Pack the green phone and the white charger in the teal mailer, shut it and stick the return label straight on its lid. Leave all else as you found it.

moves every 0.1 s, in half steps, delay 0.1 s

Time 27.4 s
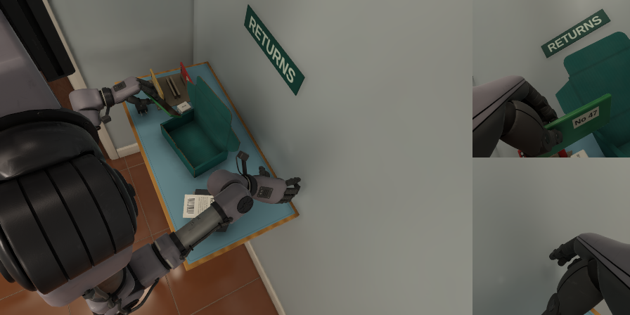C559 R555683343542564564589485457096t515488623i526605624m505606625r484606622l460602603e458653261 L450694415574563525448576460002t516463624i521445625m505446625r489448621l471449609e358643344

L592498441495520504500l498502499
L598496455493512514500l498502499
L597498463493502519500l498501500
L579498476494496518500l498500500
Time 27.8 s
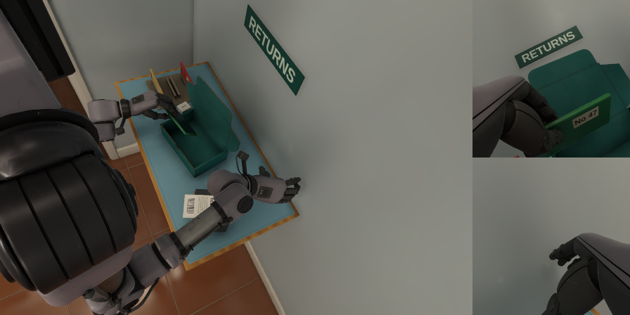C559 R555683343542564564589485457096t515488623i526605624m505606625r484606622l460602603e458653261 L468695401575565513442574467002t516463624i521445625m505447625r489448621l471450609e370647338

L555498485496494514500t502474488r500501500l498500500
L527498495l498501500
Lr500502499l498501500
L501498504500500500500t502474489r500503499l498501500
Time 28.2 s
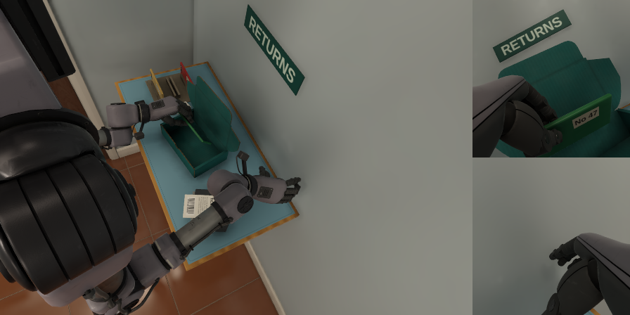C559 R555683343542564564589485457096t515488623i526605624m505606625r484606622l460602603e458653261 L481696397567573513435567463002t515463624i521445625m505446625r489447622l471449609e379648333

Ll498502499
L501498502r500502499l498502499
L500502500l498501500
L504518502l498500500
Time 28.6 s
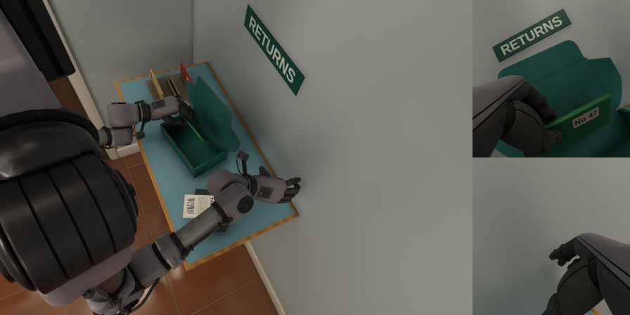C559 R555683343542564564589485457096t515488623i526605624m505606625r484606622l460602603e458653261 L481696398567573513435567463002t515463624i521445625m505446625r489448621l471449609e379649334

L509536508l498500500
L515554511l498501500
L516562513l498501500
L513554510l498501500
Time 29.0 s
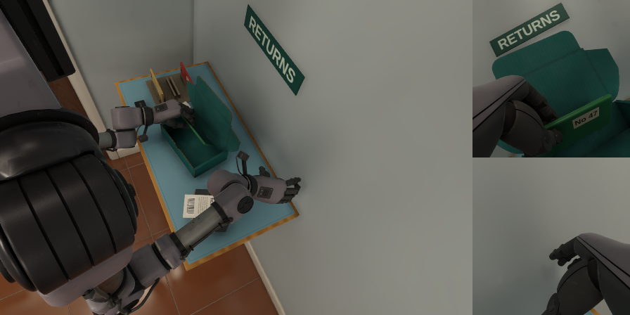C559 R555683343542564564589485457096t515488623i526605624m505606625r484606622l460602603e458653261 L483703399568573513435567463002t515463624i521445625m505446625r489447621l471448609e384650336

L509542508l498501500
L507530505498500501500l498501500
L504522505l498501500
L503512503
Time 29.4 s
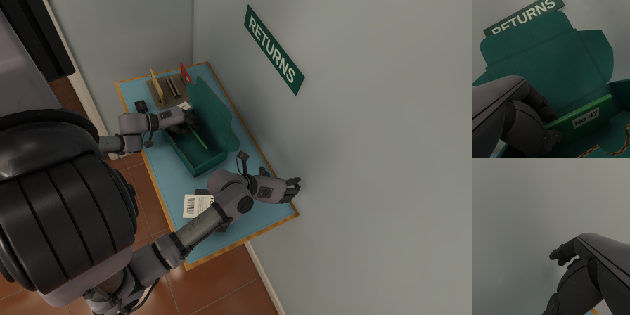C559 R555683343542564564589485457096t515488623i526605624m505606625r484606622l460602603e458653261 L485713401568573513435567463002t515463624i521445625m505446625r489447621l471448609e390652341

hold
hold
L499500498t502480492i499512495m500506497r500501500l500501500
L497498497500500503500t500493498i500504498m500502499
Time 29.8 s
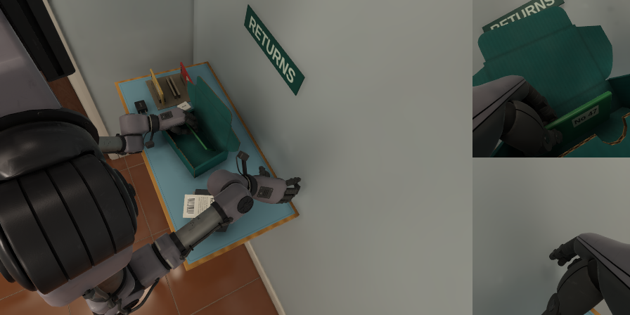C559 R555683343542564564589485457096t515488623i526605624m505606625r484606622l460602603e458653261 L485715401567573513435566462002t515463624i521445625m505446625r489447621l471449609e391652342

L496496495498500504500t500501500i500499500m500499500r500499500l500499500
L495494494497500505500
L495494494497500505500i500499500m500499500l500498500
L495496497495500507500t500500499i500499500m500499500r500498500l500498500
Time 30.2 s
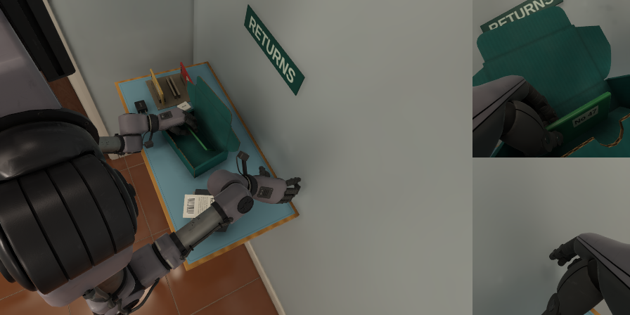C559 R555683343542564564589485457096t515488623i526605624m505606625r484606622l460602603e458653261 L485714400565575512434564462006t515466624i521444626m505445625r489446621l471448609e389652341

L496498498494500505500t500502500i500497500m500497500r500496500l499496500
L496498498495500507500t500506500i501493500m500493500r499492500l498493500
L497498497495500507500t500510500i501490500m500490500r499492500l498491500
L499498498495500507500t500513500i501489500m500488501r499491500l497487500
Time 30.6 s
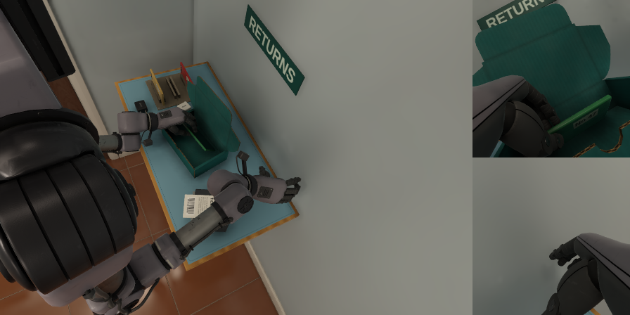C559 R555683343542564564589485457096t515488623i526605624m505606625r484606622l460602603e458653261 L483714399562578509431559459013t515469624i522440626m505442625r488442621l470444609e387651340

L499496498495500507500t500514499i501489500m500488501r499490500l497485500
L499494498494500508500t500515499i501489500m500488500r499490500l497487500
L497490497494500508500t500515498i501489500m500489500r499489500l497487500
L497484497494500505500t500515498i501490500m500489500r499487500l498489500
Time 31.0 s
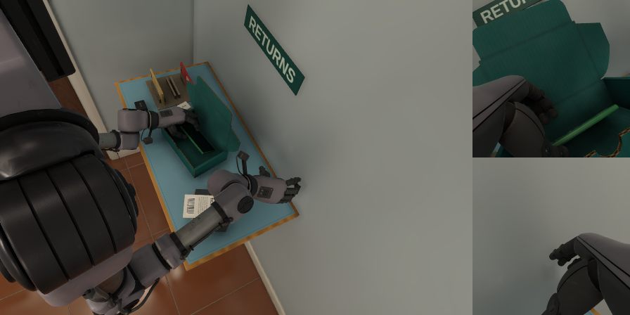C559 R555683343542564564589485457096t515488623i526605624m505606625r484606622l460602603e458653261 L483713399557582506428554457045t515486624i523426626m505427626r487430621l466427609e386651340

L493470495495500504500t500504500r499489500l498492500
L492452494497500503500t500496502
L489436493498502501500t500492502
L488428492500504500500t500495501
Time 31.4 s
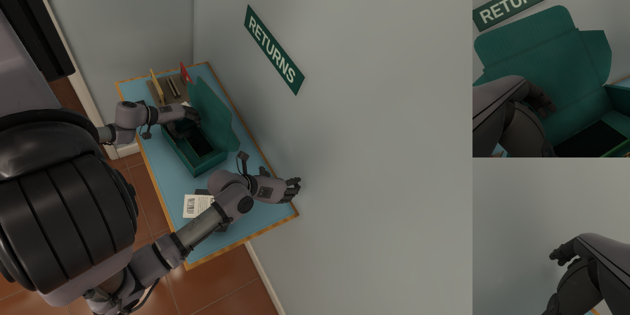C559 R555683343542564564589485457096t515488623i526605624m505606625r484606622l460602603e458653261 L482707397554584503426550455065t515496623i524416626m505416626r486416621l464415609e380650340

L485440494506510501500
L483458498508518501500
L483472504513526503500
L485484510515530503500
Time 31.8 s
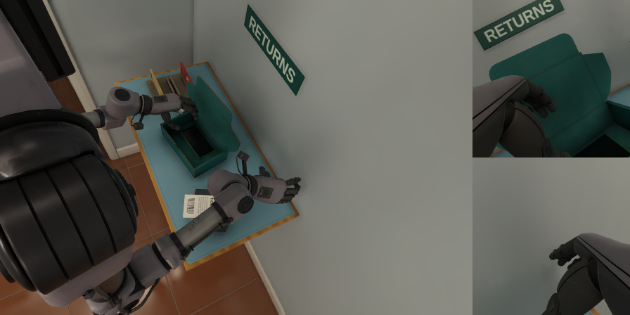C559 R555683343542564564589485457096t515488623i526605624m505606625r484606622l460602603e458653261 L478694396554584502422550463060t515491624i524416626m505416625r486415621l464415609e370648344

L489490515519530505500
L490494516521530506500
L489498517524528506500
L488502520525526508500
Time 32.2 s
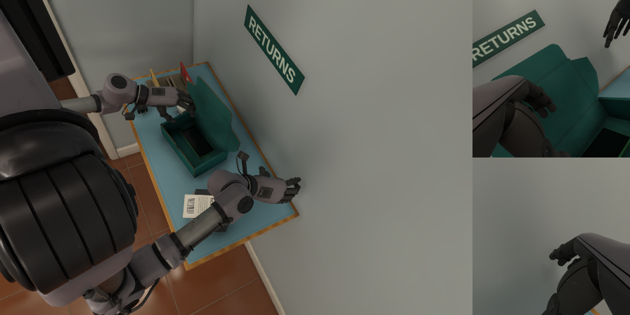C559 R555683343542564564589485457096t515488623i526605624m505606625r484606622l460602603e458653261 L475691399551586503415551488060t515491624i524416626m505416625r486415621l464415609e366648354

L487506522525526508500
L486510524526526507500
L486514527527524504500
L489516530528524503500
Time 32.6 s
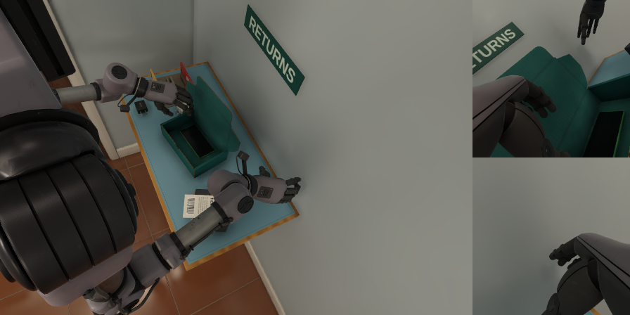C559 R555683343542564564589485457096t515488623i526605624m505606625r484606622l460602603e458653261 L472693404548587510412546514060t515491624i524416626m505416625r486415621l464415609e364647363

L490516532530522501500
L491516533531520500500
L490518535533520501500
L491518536531520503500
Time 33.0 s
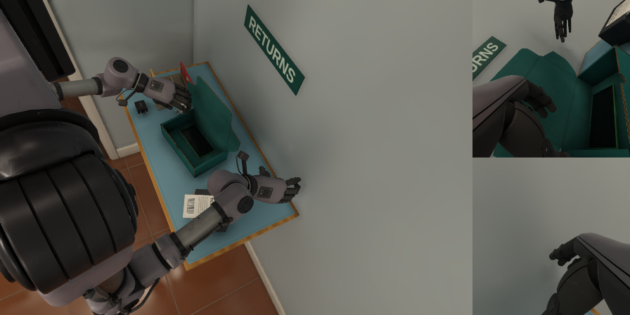C559 R555683343542564564589485457096t515488623i526605624m505606625r484606622l460602603e458653261 L470696411549584521417539539060t515491624i524416626m505416625r486415621l464415609e365647369

L493516535531518503500
L494518536532516504500
L494520539534516506500
L494520539532518507500
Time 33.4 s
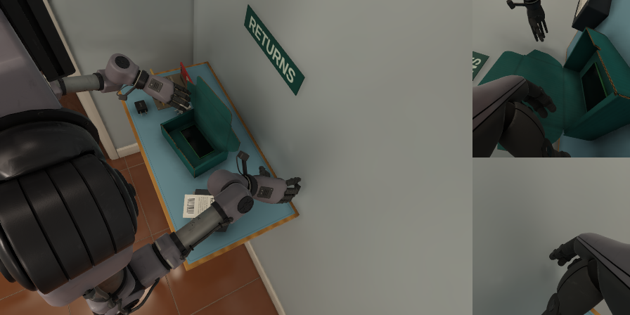C559 R555683343542564564589485457096t515488623i526605624m505606625r484606622l460602603e458653261 L469700419551579534423526558060t515491624i524416626m505416625r486415621l464415609e366646374

L495526535532518507500
L499530533529516507500
L502530522521512506500
L503524513514510507500
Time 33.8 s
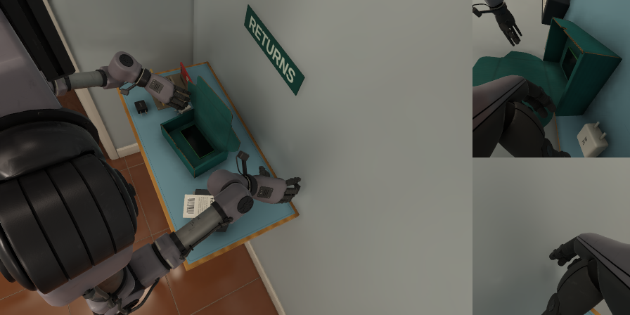C559 R555683343542564564589485457096t515488623i526605624m505606625r484606622l460602603e458653261 L468705428553572545430507572060t515491624i524416626m505416625r486415621l464415609e370647378

L502516506
Ll500501500
L502500499500500500500
hold
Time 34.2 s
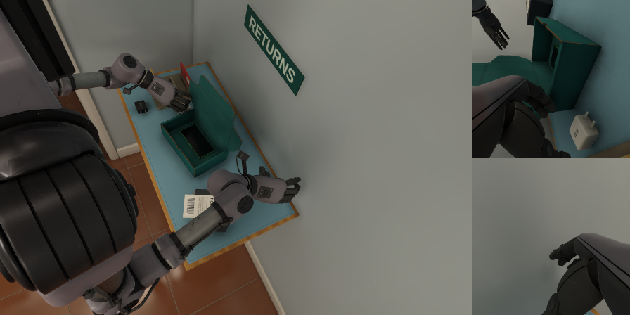C559 R555683343542564564589485457096t515488623i526605624m505606625r484606622l460602603e458653261 L468708430553571546434500575060t515491624i524416626m505416625r486415621l464415609e372647379

L500500500
L500502500t500499500i500501500m500502500r500502500l500502500
L504514505t500497500m500501500
L508526509t500489499i500505499m500503499r500502500
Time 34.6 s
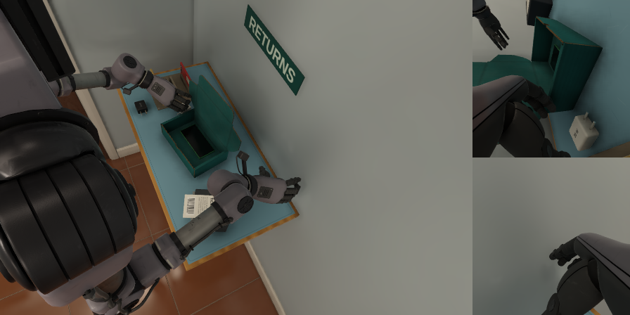C559 R555683343542564564589485457096t515488623i526605624m505606625r484606622l460602603e458653261 L468709429553571547434500575059t515491624i524417626m505417626r486416621l464417609e372647379

L512538511t501480498i499510499m500505499
L514544514t500501500i500501500m500501500
L515540511501500502500i500497501
L512532508m500497501
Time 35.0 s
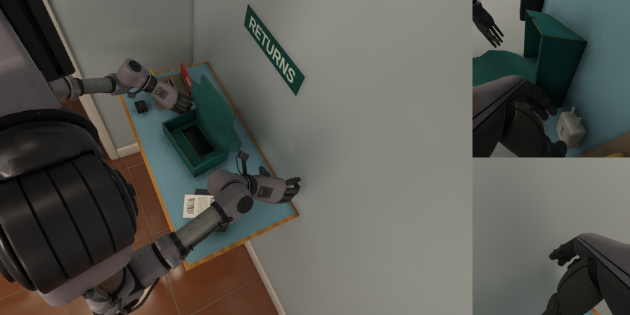C559 R555683343542564564589485457096t515488623i526605624m505606625r484606622l460602603e458653261 L471717432554571546434501575045t515481624i523422625m505421625r486418621l465418609e379649379

L507528505i500498500m500497500
L507520502
L504512502m500498500
hold
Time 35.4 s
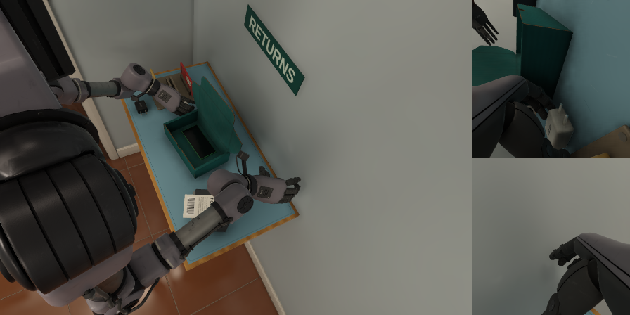C559 R555683343542564564589485457096t515488623i526605624m505606625r484606622l460602603e458653261 L472722433553571546434500575055t515488624i524419625m505418625r486418621l465418609e385649381

hold
hold
Lt500496500i500503500m500503500r500503500l501503500
Lt500493500i499507500m500507500r501507500l501507500
Lt500490500i499510500m500510500r501510500l502509500
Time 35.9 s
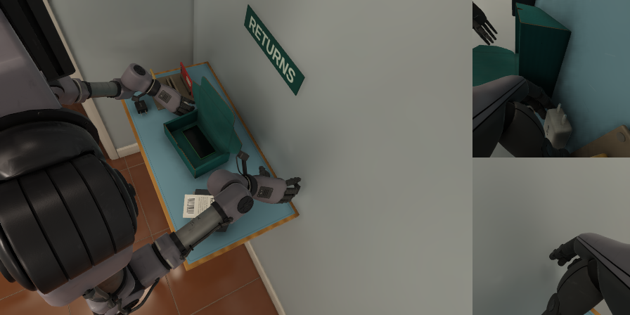C559 R555683343542564564589485457096t515488623i526605624m505606625r484606622l460602603e458653261 L472722433553571547434500575052t515486624i523420625m505419625r486419621l465420609e385649381

Lt500489500i499511500m500511500r501511500l502510500
Lt500490500i499511500m500511500r501511500l502510500
Lt500499499i500502499m500501499r500505500l501505500
Lt501491498i500503499m500500499
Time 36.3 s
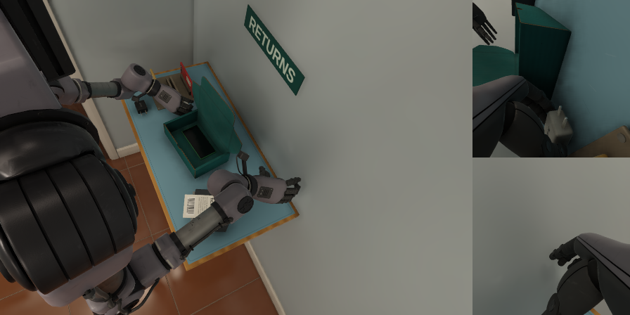C559 R555683343542564564589485457096t515488623i526605624m505606625r484606622l460602603e458653261 L473722433553571547434500575036t514480625i523429626m505429626r487433622l468432609e385649381

L500500500t502483496i500505498m500501498
L500488500t502482496i499508498m500504499
L500470500t502483496i499511497m500507498r500501500
L497456503i499512498r500502500l500502500
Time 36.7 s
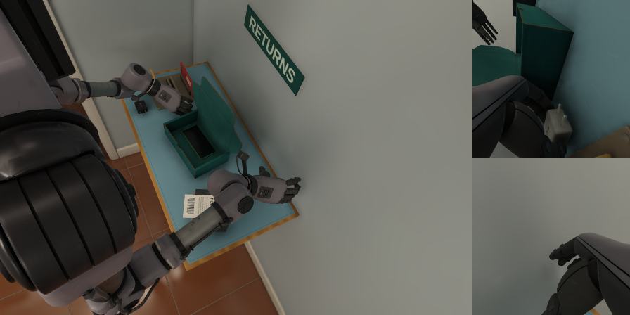C559 R555683343542564564589485457096t515488623i526605624m505606625r484606622l460602603e458653261 L473720433553571547434500575036t515477624i523427625m505427626r487433622l468432609e385649381

L497454505
L488456520504498502500
L474462540511498504500
L459460557517496504500
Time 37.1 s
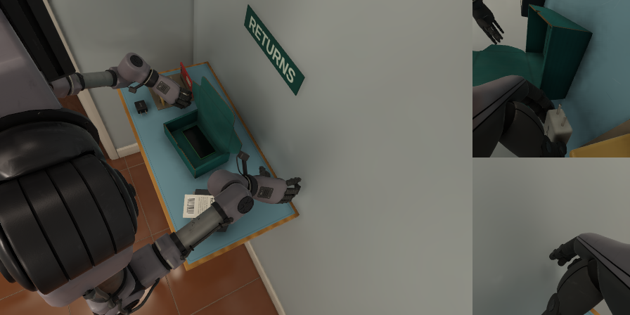C559 R555683343542564564589485457096t515488623i526605624m505606625r484606622l460602603e458653261 L471711436552570549433497574035t515478624i523428626m505427625r488435622l468434609e379648382

L451454569519496505500
L451448567519496505500
L459446550517498504500
L473450517510502502500
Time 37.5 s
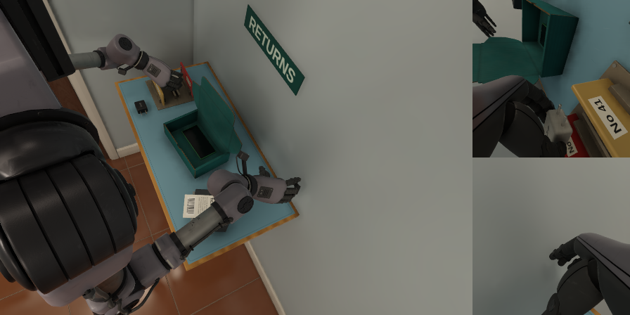C559 R555683343542564564589485457096t515488623i526605624m505606625r484606622l460602603e458653261 L460700451548565559432485571035t515478624i523428626m505427625r488435622l468434609e368642389

L489460478500504500500
L505476441492506499500
L516490413485510497500
L519504401480510498500
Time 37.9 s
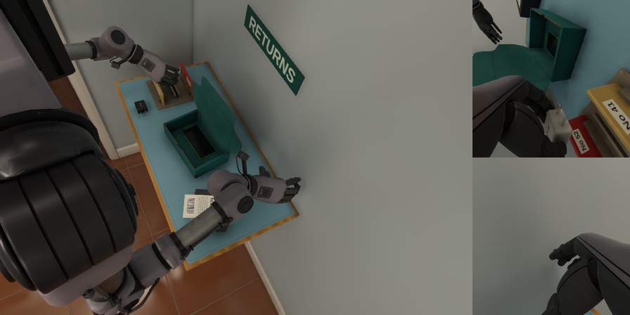C559 R555683343542564564589485457096t515488623i526605624m505606625r484606622l460602603e458653261 L459693444550566557434485574035t515478624i523428626m505427625r488435622l468434609e360638391

L519516398482510500500
L526524400484510500500
L535526405487508500500
L552518412493506498500
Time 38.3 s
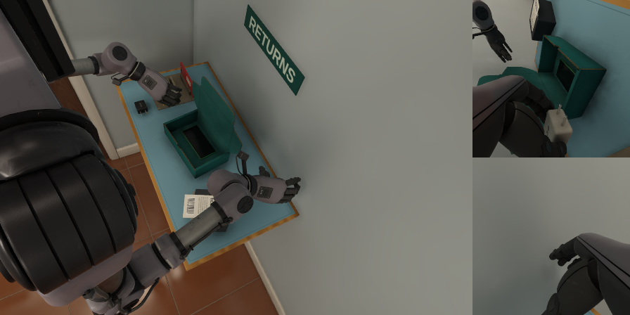C559 R555683343542564564589485457096t515488623i526605624m505606625r484606622l460602603e458653261 L464697422553572545440495580035t515478624i523428626m505427625r488435622l468434609e361642381

L568506419498506494500
L575498424499502493500
L569500429499498493500
L557506437499496496500
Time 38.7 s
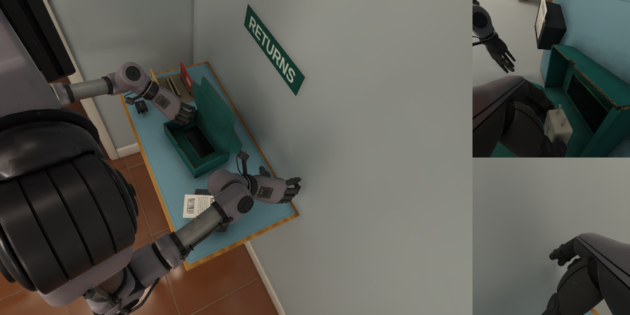C559 R555683343542564564589485457096t515488623i526605624m505606625r484606622l460602603e458653261 L478698404557570543441499581035t515478624i523428626m505427625r488435622l468434609e371649367

L543512451497496500500
L525510474497498503500
L509506492
hold
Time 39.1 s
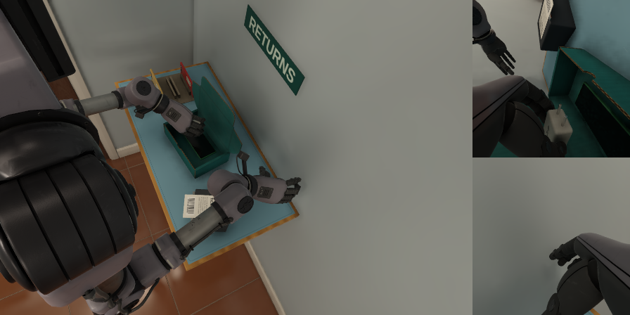C559 R555683343542564564589485457096t515488623i526605624m505606625r484606622l460602603e458653261 L486700395556571543439500579035t515478624i523428626m505427625r488435622l468434609e380652356

hold
L500500500
L500510500
L500526500
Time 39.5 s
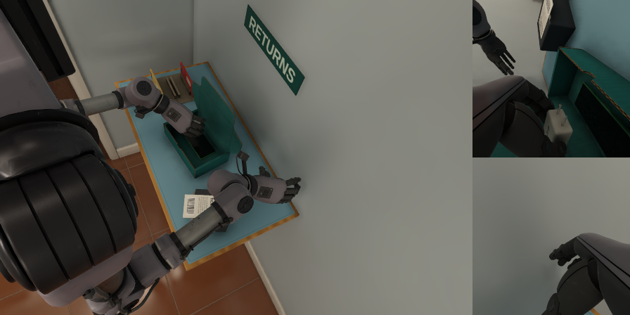C559 R555683343542564564589485457096t515488623i526605624m505606625r484606622l460602603e458653261 L486701396556571543439500580035t515478624i523428626m505427625r488435622l468434609e380652356

L502544499
L503560500500502500500
L503562500
L502550499
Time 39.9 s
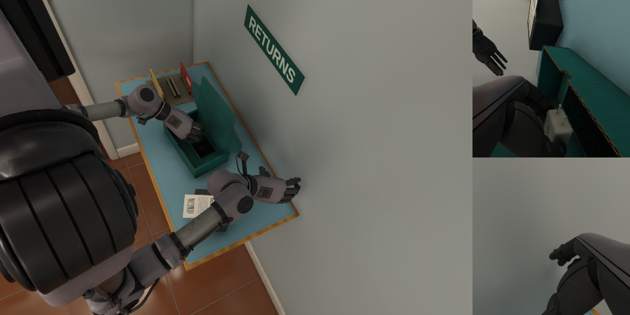C559 R555683343542564564589485457096t515488623i526605624m505606625r484606622l460602603e458653261 L487711396557571542440500580035t515478624i523428626m505427625r488435622l468434609e383652356

L500536497
L500526500
L500516500
L500508500
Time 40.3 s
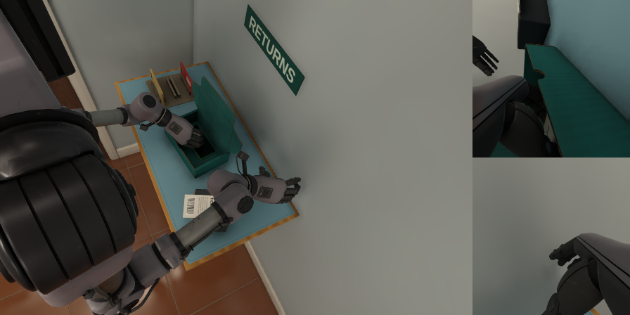C559 R555683343542564564589485457096t515488623i526605624m505606625r484606622l460602603e458653261 L487719395557571542440500580035t515478624i523428626m505427625r488435622l468434609e387653356

hold
hold
L500498500
Lt500492499i500506499m500503499
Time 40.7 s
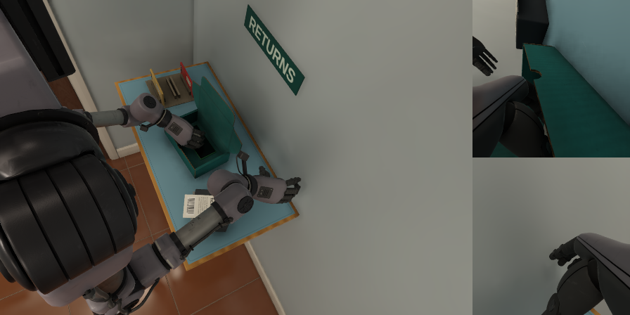C559 R555683343542564564589485457096t515488623i526605624m505606625r484606622l460602603e458653261 L487719395556571542440500580035t515478624i523428626m505427625r488435622l468434609e387653356

Lt500501500i500501500m500501500
Li500499500m500499500r500499500l500499500
hold
Lt500499500i500499500m500498500r500498500l500498500
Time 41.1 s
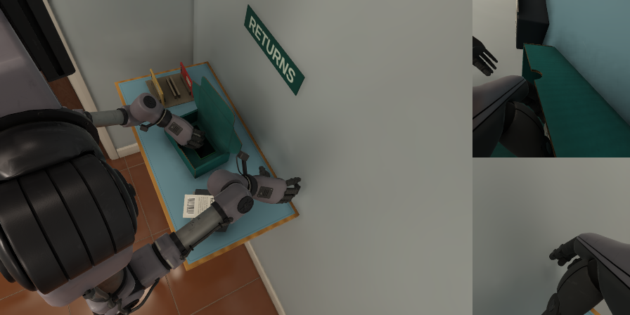C559 R555683343542564564589485457096t515488623i526605624m505606625r484606622l460602603e458653261 L487719395556571542440500580039t515480624i523427626m505427626r488434622l468434609e387653356

Lt500501500i500499500r500498500l500498500
Lt500505500i501495500m500495500r500495500l499495500
Lt500508500i501491500m500493500r499489500l498489500
Lt500508500m500493500r499488500l498488500
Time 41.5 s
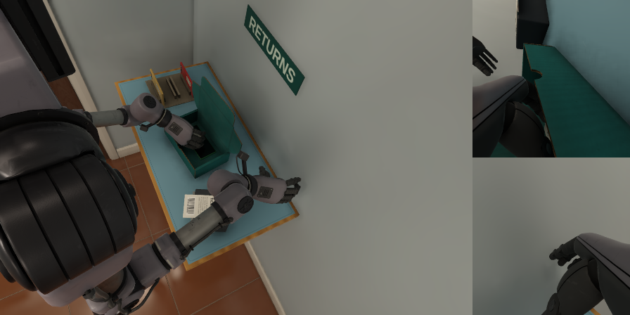C559 R555683343542564564589485457096t515488623i526605624m505606625r484606622l460602603e458653261 L487719395556571542440500580045t515483624i523423626m505423626r487430622l467430610e387653356

Lr499489500l498491500
Lt500502500l499494500
hold
L500490500l500499500
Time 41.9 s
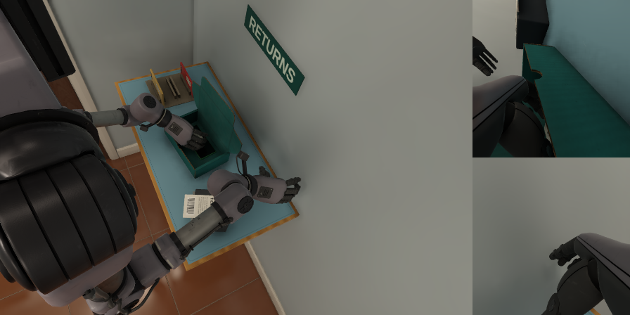C559 R555683343542564564589485457096t515488623i526605624m505606625r484606622l460602603e458653261 L487719395556571542440500580057t515489624i524417626m505417626r486418622l465418610e387653356

L500470500i500501500
L500446500
L500424500
L500416503493498498500
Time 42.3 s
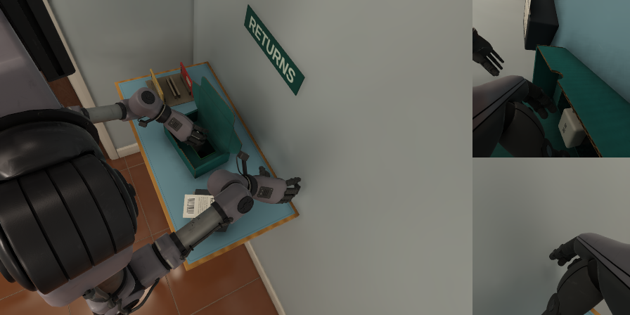C559 R555683343542564564589485457096t515488623i526605624m505606625r484606622l460602603e458653261 L487711395556571542440500580057t515489624i524418626m505417626r486417622l464417610e384653355

L494418505482494494500
L490430506472492492500
L488442507467490491500
L486450509465488490500
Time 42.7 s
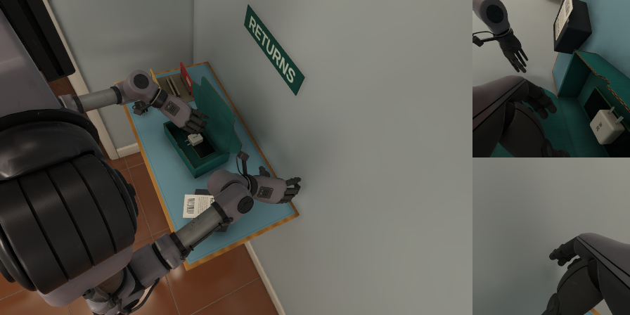C559 R555683343542564564589485457096t515488623i526605624m505606625r484606622l460602603e458653261 L485694396557574534437513576057t515489624i524418626m505417626r486417622l464417610e379652358

L486454509465486490500
L486456509464486491500
L486456509464488491500
L488454510465488493500
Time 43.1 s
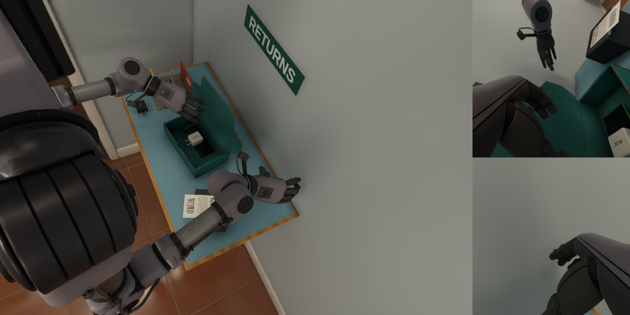C559 R555683343542564564589485457096t515488623i526605624m505606625r484606622l460602603e458653261 L482684397560578520432537563057t515489624i524418626m505417626r486417622l464417610e373650363

L488456510465486493500
L489456512465486493500
L491458511465488493500
L493460514465488493500
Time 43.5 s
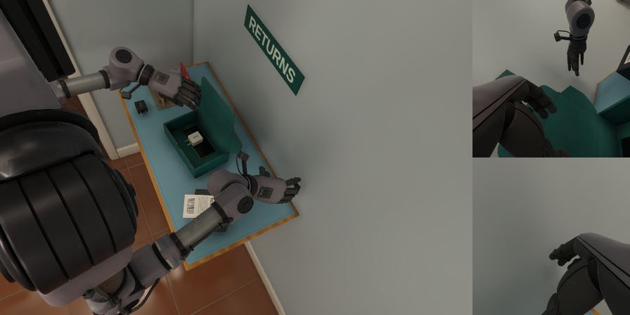C559 R555683343542564564589485457096t515488623i526605624m505606625r484606622l460602603e458653261 L480675399563578505429555544057t515489624i524418626m505417626r486417622l464417610e368648367

L494464515465486493500
L497464518466486494500
L501466520466486494500
L504466523466486494500
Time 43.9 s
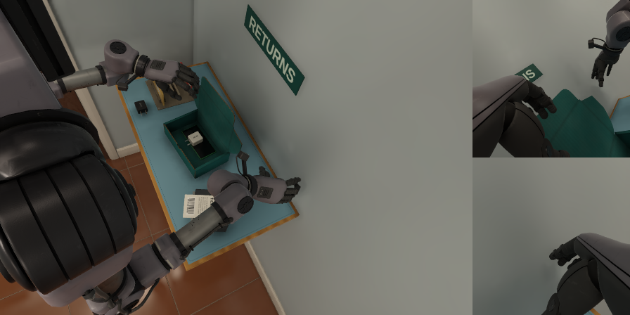C559 R555683343542564564589485457096t515488623i526605624m505606625r484606622l460602603e458653261 L479666402567574491428567521057t515489624i524418626m505417626r486417622l464417610e365647370

L505472525465486495500
L507474528465486495500
L510478531465484495500
L510482531466484497500
